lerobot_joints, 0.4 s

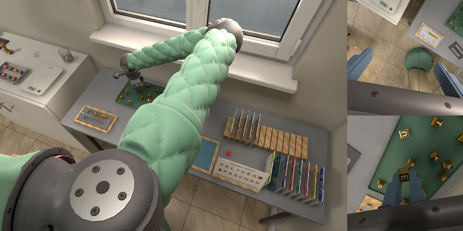R joints 80 24 -119 89 79 -58 -44, 749 -50 872, -1 0 -100, 91 41 -1, 15. L joints 114 69 -100 112 102 -98 43, 678 427 1415, 0 0 -100, 0 -100 0, 110. Torso joints 914. Base. Camera 46 -337 1783, 51 7 -85, 7 -100 -4
{"right_j1.pos": 80.1, "right_j2.pos": 24.3, "right_j3.pos": -118.5, "right_j4.pos": 89.5, "right_j5.pos": 79.5, "right_j6.pos": -57.6, "right_j7.pos": -43.6, "right_grip.pos": 14, "left_j1.pos": 114.3, "left_j2.pos": 69.0, "left_j3.pos": -100.4, "left_j4.pos": 112.3, "left_j5.pos": 102.4, "left_j6.pos": -98.0, "left_j7.pos": 43.4, "left_grip.pos": 100, "t1.pos": 914.4, "forward.pos": 0.0, "left.pos": 0.0, "turn_left.pos": 0.0}

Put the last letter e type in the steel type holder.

{"right_j1.pos": 81.3, "right_j2.pos": 19.0, "right_j3.pos": -120.5, "right_j4.pos": 90.1, "right_j5.pos": 79.8, "right_j6.pos": -56.9, "right_j7.pos": -70.7, "right_grip.pos": 0, "left_j1.pos": 114.5, "left_j2.pos": 69.0, "left_j3.pos": -100.3, "left_j4.pos": 112.3, "left_j5.pos": 102.5, "left_j6.pos": -98.1, "left_j7.pos": 43.5, "left_grip.pos": 100, "t1.pos": 912.9, "forward.pos": 0.0, "left.pos": 0.0, "turn_left.pos": 0.0}
